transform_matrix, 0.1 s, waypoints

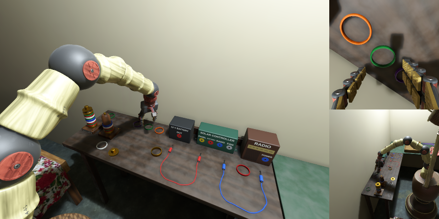R 675 317 56, 11 33 -94, -94 34 1, 76. Camera 197 -313 630, 60 60 -53, 70 -71 -1
matrix: -0.322 -0.940 0.113 0.675 -0.880 0.341 0.330 0.317 -0.349 0.007 -0.937 0.056; gripper: 0.076

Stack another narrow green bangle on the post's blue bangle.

matrix: -0.325 -0.938 0.121 0.675 -0.878 0.347 0.329 0.318 -0.350 0.001 -0.937 0.056
